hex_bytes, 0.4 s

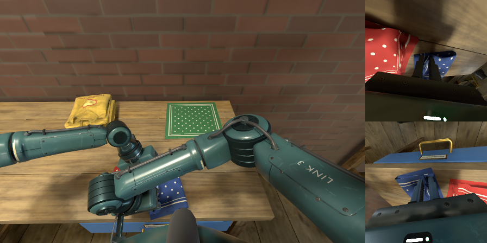R -86 516 194, 32 92 23, -93 35 -7, 14. L -101 517 281, 37 92 -15, 93 -35 14, 14. Base. Head 0 42. Camera 1362, 0 67 74, 100 0 0

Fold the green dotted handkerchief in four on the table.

7FB8897CD800800800DF87F67997C9800800800DFE800800800800800
